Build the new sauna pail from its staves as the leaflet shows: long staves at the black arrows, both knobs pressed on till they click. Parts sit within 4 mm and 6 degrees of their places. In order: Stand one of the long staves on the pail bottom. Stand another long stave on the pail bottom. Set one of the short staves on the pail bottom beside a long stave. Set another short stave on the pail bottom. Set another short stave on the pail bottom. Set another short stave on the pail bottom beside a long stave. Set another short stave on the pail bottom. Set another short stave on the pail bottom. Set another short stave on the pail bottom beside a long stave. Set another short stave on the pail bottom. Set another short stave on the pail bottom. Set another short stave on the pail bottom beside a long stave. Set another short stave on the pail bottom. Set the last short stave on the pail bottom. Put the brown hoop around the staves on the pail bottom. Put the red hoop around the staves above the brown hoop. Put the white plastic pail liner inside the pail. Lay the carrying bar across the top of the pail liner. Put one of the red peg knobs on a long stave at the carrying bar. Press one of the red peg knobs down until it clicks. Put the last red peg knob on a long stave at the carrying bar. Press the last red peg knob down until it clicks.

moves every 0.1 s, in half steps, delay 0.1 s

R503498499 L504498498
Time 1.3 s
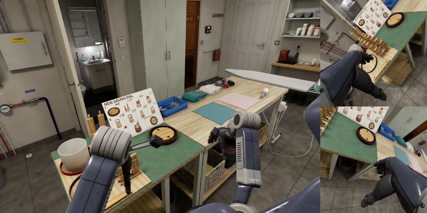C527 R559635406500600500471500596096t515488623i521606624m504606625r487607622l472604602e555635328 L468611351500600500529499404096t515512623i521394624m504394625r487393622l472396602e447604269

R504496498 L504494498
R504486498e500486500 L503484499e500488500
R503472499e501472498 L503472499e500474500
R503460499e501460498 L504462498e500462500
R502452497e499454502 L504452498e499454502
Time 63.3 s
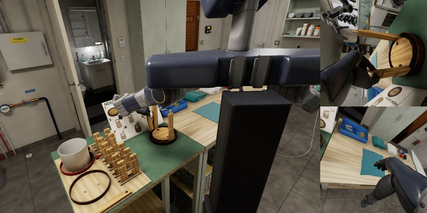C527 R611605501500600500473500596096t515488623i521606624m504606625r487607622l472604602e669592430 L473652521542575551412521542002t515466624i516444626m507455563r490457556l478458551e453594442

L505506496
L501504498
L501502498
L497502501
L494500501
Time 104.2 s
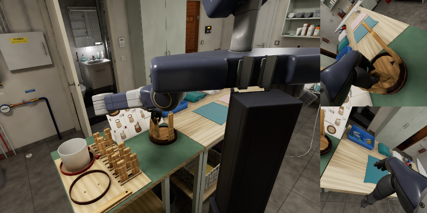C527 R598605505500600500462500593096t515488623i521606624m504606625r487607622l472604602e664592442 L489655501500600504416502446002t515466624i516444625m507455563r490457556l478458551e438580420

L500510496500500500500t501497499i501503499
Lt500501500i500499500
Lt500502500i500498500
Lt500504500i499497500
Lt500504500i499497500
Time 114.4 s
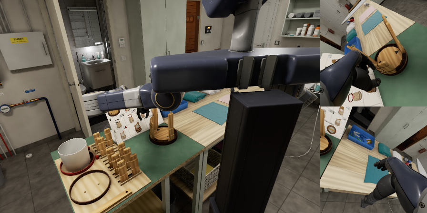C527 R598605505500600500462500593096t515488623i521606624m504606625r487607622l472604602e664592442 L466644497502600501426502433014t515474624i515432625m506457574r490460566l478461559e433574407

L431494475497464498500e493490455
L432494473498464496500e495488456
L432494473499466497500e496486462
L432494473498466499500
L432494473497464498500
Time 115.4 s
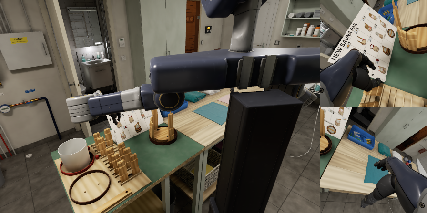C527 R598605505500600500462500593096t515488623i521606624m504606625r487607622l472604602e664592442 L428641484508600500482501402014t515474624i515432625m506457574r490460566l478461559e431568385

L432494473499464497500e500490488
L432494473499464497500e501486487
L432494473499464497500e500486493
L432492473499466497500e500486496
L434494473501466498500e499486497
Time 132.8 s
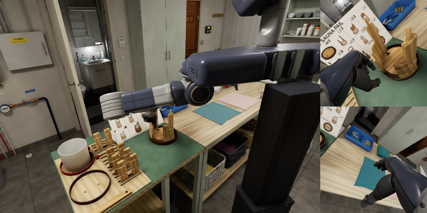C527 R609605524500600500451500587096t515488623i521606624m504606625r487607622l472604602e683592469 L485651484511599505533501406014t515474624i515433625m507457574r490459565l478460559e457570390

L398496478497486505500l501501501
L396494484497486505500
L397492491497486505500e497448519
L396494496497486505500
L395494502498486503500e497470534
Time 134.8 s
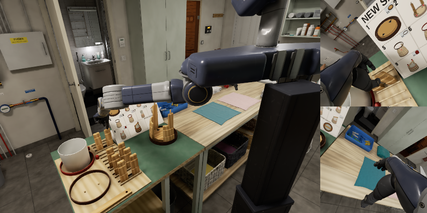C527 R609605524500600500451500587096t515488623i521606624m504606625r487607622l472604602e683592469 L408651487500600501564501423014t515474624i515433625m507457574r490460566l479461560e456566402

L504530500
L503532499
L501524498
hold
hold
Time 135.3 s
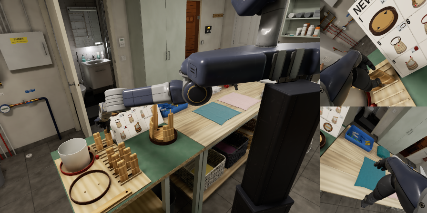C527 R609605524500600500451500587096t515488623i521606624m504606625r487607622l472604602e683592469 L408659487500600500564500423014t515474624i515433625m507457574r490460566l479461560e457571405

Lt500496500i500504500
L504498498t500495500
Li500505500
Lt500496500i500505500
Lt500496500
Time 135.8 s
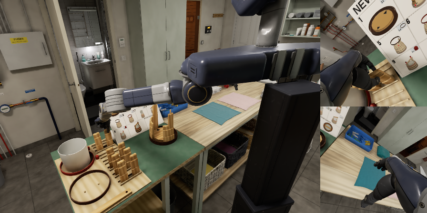C527 R609605524500600500451500587096t515488623i521606624m504606625r487607622l472604602e683592469 L408659487500600501564500423007t515469624i515437625m507457574r490460566l479461560e457571405

Lt500496500i500505500
Lt500496500i500505500
Lt500496500i501505500
Lt500498499i500503499
Lt501493498i501506498m500500498r500499498l500499498
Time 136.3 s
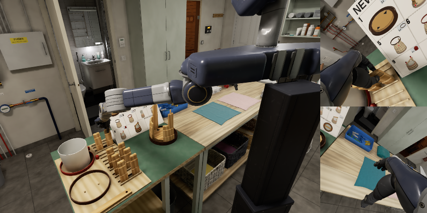C527 R609605524500600500451500587096t515488623i521606624m504606625r487607622l472604602e683592469 L408659487500600501564501423002t515466625i516442626m507457574r490460566l479461560e457571405

Lt501491497i501508497m500500497r500500497l501500497
Lm500500497
Lt501491497i502509497m500500497r500500497l501500497
Lm500500497r500500497
Lm500500497l500500497
Lm500500497r500500497l500500498
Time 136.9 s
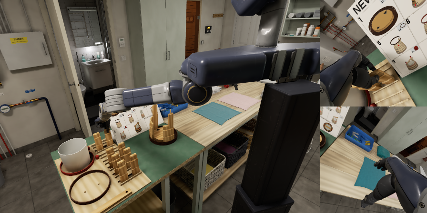C527 R609605524500600500451500587096t515488623i521606624m504606625r487607622l472604602e683592469 L408659487500600501564500423000t515465624i516442626m507457570r490460562l479461556e457571405

hold
L504496498m500500497r500499497l500499498
L504494498
Lm500500497r500499498l500499498
hold
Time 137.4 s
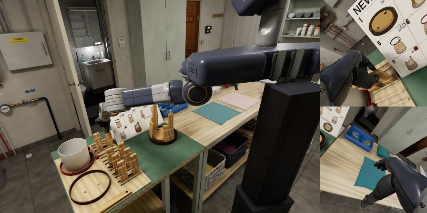C527 R609605524500600500451500587096t515488623i521606624m504606625r487607622l472604602e683592469 L408659487500600501564501423000t515465624i517443626m507457566r490459558l479460553e457571404

hold
L506474499500502500500m500499499r499499499l500499499
L514452504500504500500
L540442516502512501500e495454492
L570444528503522502500t502491498m500499499r500498499e496450495
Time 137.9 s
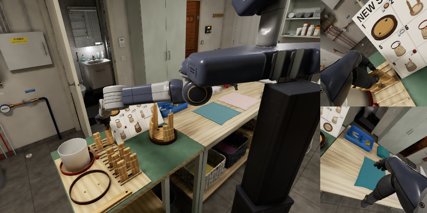C527 R609605524500600500451500587096t515488623i521606624m504606625r487607622l472604602e683592469 L410652488500600501562501421001t515465624i517443626m507456563r490458557l478459551e456568403

L586448536503526502500
L592452537505528503500
L594452531505528503500
L595454522506528502500e502468494
L597454512506530502500e503466488
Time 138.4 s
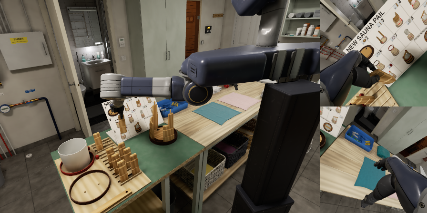C527 R609605524500600500451500587096t515488623i521606624m504606625r487607622l472604602e683592469 L431640497497600505542505409001t516465624i517442626m507455562r490457556l478459551e456556400

L599452501506530502500e504470479
L597452488506530502500e505474470
L596454476507530500500e507474467
L592454463506530499500
L587456453506530499500
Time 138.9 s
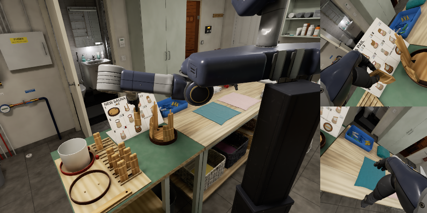C527 R609605524500600500451500587096t515488623i521606624m504606625r487607622l472604602e683592469 L460626495498599512512512401001t516465624i517442626m507455562r490457556l478459551e457546393

L583458444506528499500
L581462440506526499500e517494435
L581476440506526499500e518506442
L576496447506526499500e513522449
L556534467504518498500
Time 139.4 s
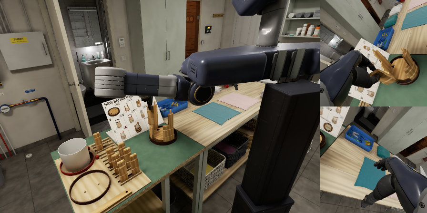C527 R609605524500600500451500587096t515488623i521606624m504606625r487607622l472604602e683592469 L483617480502598517486518403001t516465624i517442626m507455562r490457556l478459551e462543376

L534568491501510498500
L519584507
L508586514
L504584512
L505580510
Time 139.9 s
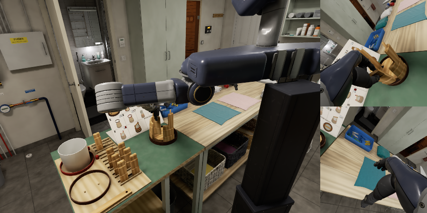C527 R609605525500600500451500587096t515488623i521606624m504606625r487607622l472604602e682592469 L490637480504598518479519404001t516465624i517442626m507455562r490457556l478459551e459556378

L505568508
L503554507
L502530504
hold
hold
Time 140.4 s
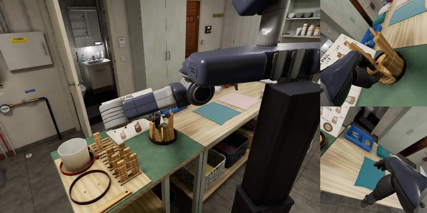C527 R609605524500600500451500587096t515488623i521606624m504606625r487607622l472604602e683592469 L491652482504598518479519404001t516465624i517442626m507455562r490457556l478459551e460573381

hold
hold
hold
hold
L498500499
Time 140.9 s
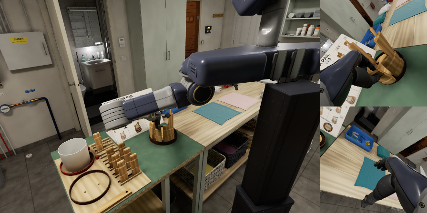C527 R609605524500600500451500587096t515488623i521606624m504606625r487607622l472604602e683592469 L491651482504598518479519404001t516465624i517442626m507455562r490457556l478459551e460574380

hold
L501498498
hold
hold
L504500505503500499500
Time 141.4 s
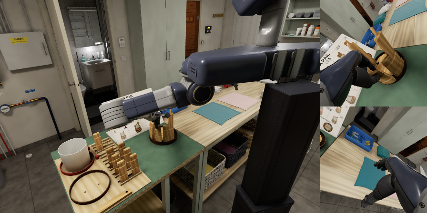C527 R609605524500600500451500587096t515488623i521606624m504606625r487607622l472604602e683592469 L490652482504598518479519404001t516465624i517442626m507455562r490457556l478459551e460573381

L507500511506500499500
L508502514
L509504513
L507506507502500501500
L503506502
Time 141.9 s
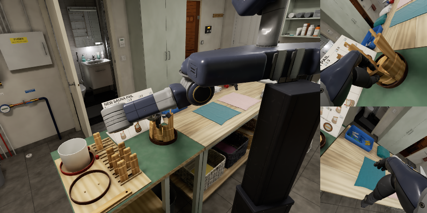C527 R609605524500600500451500587096t515488623i521606624m504606625r487607622l472604602e683592469 L492653486504598521479521404001t516465624i517442626m507455562r490457556l478459551e460577382

L503504499
L502502497
L501502491
L500502488
L501502487
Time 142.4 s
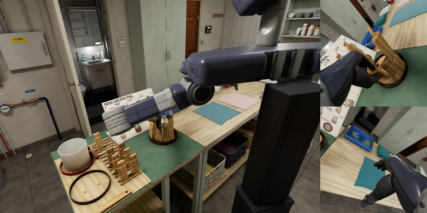C527 R609605524500600500451500587096t515488623i521606624m504606625r487607622l472604602e683592469 L492654485504598521479521405001t516465624i517442626m507455562r490457556l478459551e461580381

L500502488
L502502497497500501500
L503502507492500502500
L505502518486500503500
L507502526482500503500
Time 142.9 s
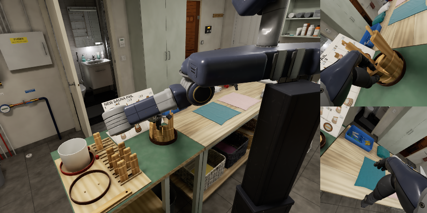C527 R609605524500600500451500587096t515488623i521606624m504606625r487607622l472604602e683592469 L492655485503599517479517404001t516465625i517443626m507455562r490457556l478459551e461580382

L509504527481500504500t502491497i500508497
L506504525482500505500
L505502515489500502500
hold
hold
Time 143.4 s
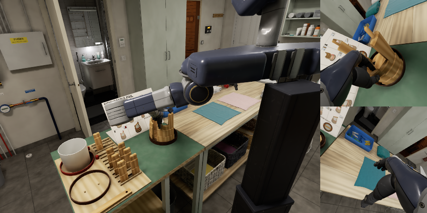C527 R609605524500600500451500587096t515488623i521606624m504606625r487607622l472604602e683592469 L494656491500600502479502402001t516465624i516442625m507455562r490457556l478459551e459579396

hold
hold
L501502498500502500500
L501506498500504500500
L504508498501504498500
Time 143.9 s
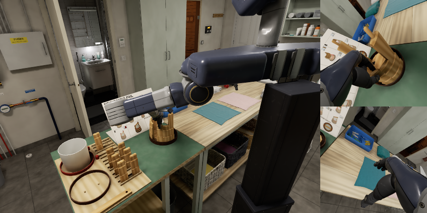C527 R609605524500600500451500587096t515488623i521606624m504606625r487607622l472604602e683592469 L494657490500600502478502403001t516465624i516442625m507455562r490457556l478459551e458579396

L504510498501504498500t501493498i501506498
L502506497t500498499i500502499
Lt500501500i500499500
Lt500502500i500498500
Lt500503500i499497500
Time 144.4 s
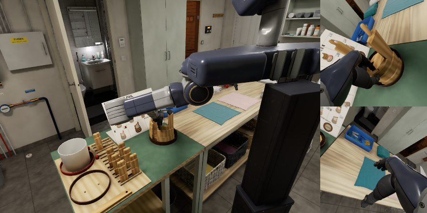C527 R609605524500600500451500587096t515488623i521606624m504606625r487607622l472604602e683592469 L494658490501600503476503403003t516466624i516441625m507455562r490457556l478459551e458579396

Lt500504500i499496500
Lt500507500i500493500m500501505r500502504l500500503
Li500494500m500501504r500501503l500501503
Li500496500m499501508r500502507l501502506
Lt499501500m499500505r500501504l500501504
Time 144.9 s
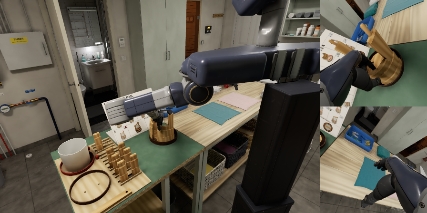C527 R609605524500600500451500587096t515488623i521606624m504606625r487607622l472604602e683592469 L494658490501600503476503403013t516473624i515433625m507456566r490458559l478459553e458579396

L501496498r500500504l500500503
L501482498t499500500m500500502r500500502l500500502
L499464497m500500502r500500502
L485448493498496499500m500500502r500500502
L465442492500490500500m500500502r500500502l501500501
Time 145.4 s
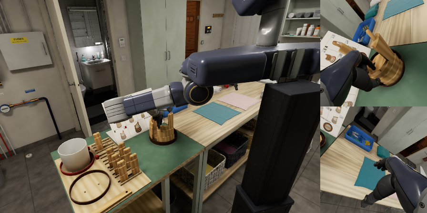C527 R609605524500600500451500587096t515488623i521606624m504606625r487607622l472604602e683592469 L493653490501600503476503403014t515473624i515432626m506456572r490459564l478460558e458577396

L436456488499482502500m500500502r500501501
L413474485499476502500m500500502r500501501e499472471
L400490482500474500500l500501501e502482471
L397498482500472500500e504492472
L397502482500472500500e504498479
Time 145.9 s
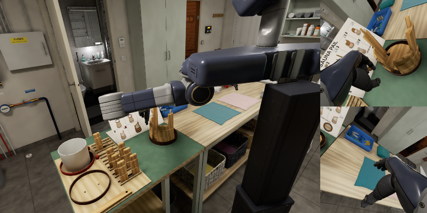C527 R609605524500600500451500587096t515488623i521606624m504606625r487607622l472604602e683592469 L472645487501600502496502400014t515473624i515432626m506457574r490460566l479461559e457568388

L400502482500472500500e503500488
L400500482499472502500
L399500483499472502500
L399502483500472500500e500506504
L400502482500472500500e498506511
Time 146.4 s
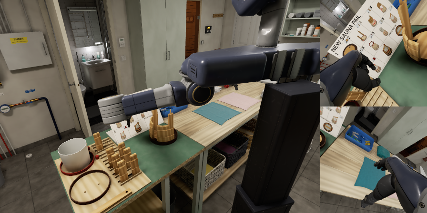C527 R609605524500600500451500587096t515488623i521606624m504606625r487607622l472604602e683592469 L443646483500600502523501403014t515473624i515432626m506457574r490460566l479461560e458569383

L400500482499472502500e498508515
L400500482499472502500e496510521
L402502483499474502500e496508526
L402502483499474502500e496506528
L404502484500472500500e496510536
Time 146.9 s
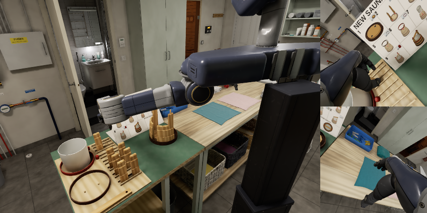C527 R609605524500600500451500587096t515488623i521606624m504606625r487607622l472604602e683592469 L414647478500600500548500412014t515473624i515432626m506457574r490460566l479461560e458571387

L408506484500474500500
L430514487499480502500
L456520491499486502500
L480512494
L497504498
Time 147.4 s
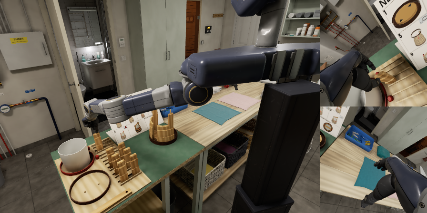C527 R609605524500600500451500587096t515488623i521606624m504606625r487607622l472604602e683592469 L395651475501600500564499423014t515473624i515432626m506456574r490460566l479461560e458576396

hold
hold
hold
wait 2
L506496499
hold
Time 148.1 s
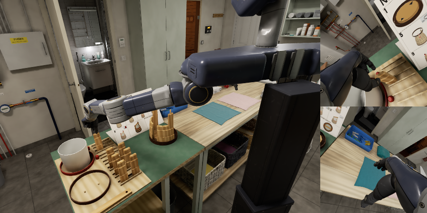C527 R609605524500600500451500587096t515488623i521606624m504606625r487607622l472604602e683592469 L394651475500600500564500423014t515473624i515432626m506456574r490460566l479461560e458577397

hold
hold
L503514499
L502530501
L503534499
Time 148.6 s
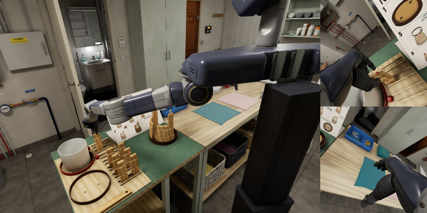C527 R609605524500600500451500587096t515488623i521606624m504606625r487607622l472604602e683592469 L395653476500600500564500423014t515473624i515432626m506456574r490460566l479461560e458577397

L503528499
L501516498
hold
L504498498
Lt500496500i500505500
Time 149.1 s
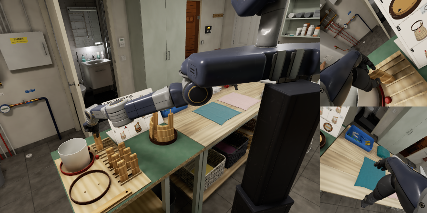C527 R609605524500600500451500587096t515488623i521606624m504606625r487607622l472604602e683592469 L394658476500600500564500423014t515473624i515432626m506457574r490460566l479461560e459582400

Lt500495500
Li500506500
Lt500496500i500506500
Lt500496500i500506500
Lt500496500i501506500
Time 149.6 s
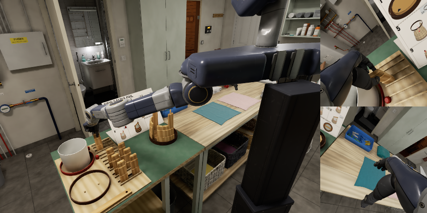C527 R609605524500600500451500587096t515488623i521606624m504606625r487607622l472604602e683592469 L394659476500600500564500423006t515468624i515439626m506456574r490460566l479461560e459582400

Lt500496500i501506500
Lt500498499i500504499
Lt501494498i501507497m500500498r500500498l500499498
Lt501491497i502509496m500500497r500500497l501500497
Li501508497m500500497l501499497
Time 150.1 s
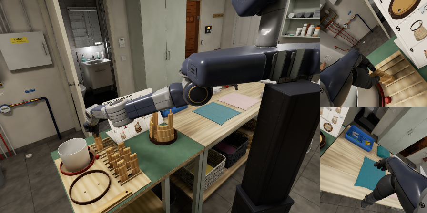C527 R609605524500600500451500587096t515488623i521606624m504606625r487607622l472604602e683592469 L395659476500600500564500423002t515467624i516443626m506456573r490460565l478461559e459582400

Lt501490497i501509497m500500497r500500497l501499497
Lm500500497r500500497
Lm500500497l500500498
Lm500500497r500500497l500500498
L503494499
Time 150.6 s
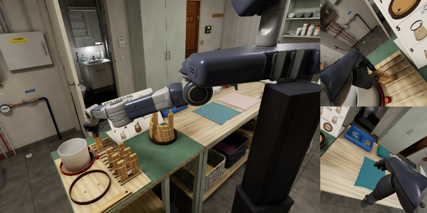C527 R609605524500600500451500587096t515488623i521606624m504606625r487607622l472604602e683592469 L394659476500600500564500423001t515466624i516443625m506456569r490460561l479460555e459582400

L504474498502500501500t501491498m500500497r500499497l500499498e494478494
L508452498
L526438500502510501500
L548440502503522502500m500500497r500499498l500499498
L562460504503528502500
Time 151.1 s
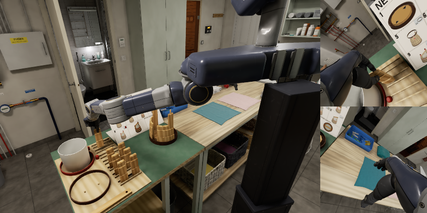C527 R609605524500600500451500587096t515488623i521606624m504606625r487607622l472604602e683592469 L398649476499600501559502419001t515466624i516443625m506456566r490459558l478459552e458576395

L572484506503532502500e506504464
L576498508504534500500m500499499r499499499e509512468
L576504508504534500500e510520473
L576504508504534500500e511522476
L575502505506536502500e511522479
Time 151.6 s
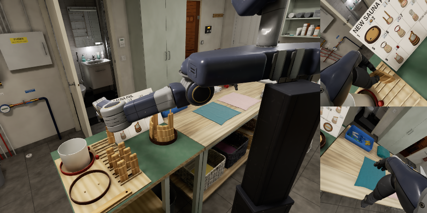C527 R609605524500600500451500587096t515488623i521606624m504606625r487607622l472604602e683592469 L418646478498600505531506405002t515466624i516443625m506455563r490458556l478458551e459576384

L575502505504536500500
L575502505504534500500
L575504505506534499500
L574504507506534499500e510522492
L574504507506534499500e506518499
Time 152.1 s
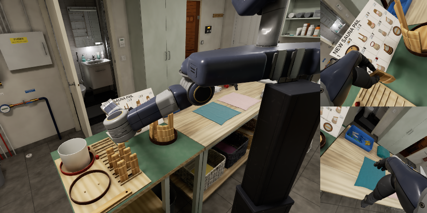C527 R609605524500600500451500587096t515488623i521606624m504606625r487607622l472604602e683592469 L438647480500599511498511401002t515466624i516443625m506455563r490458556l478458551e463583379

L574504507504534498500
L574504507504534498500
L574504507506534499500
L574504507506534499500e504516512
L574504507504534498500e501512517
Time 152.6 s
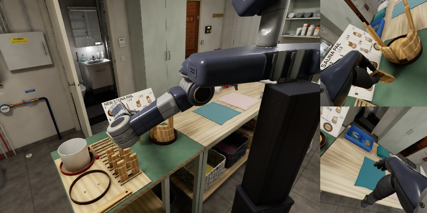C527 R609605524500600500451500587096t515488623i521606624m504606625r487607622l472604602e683592469 L459649483505599515466516407002t515466624i516443625m506455563r490458556l478458551e465589378

L572504506504534498500e500512519
L568504505504532498500
L554506504502526497500
L538508503501518498500
L522506499501510498500
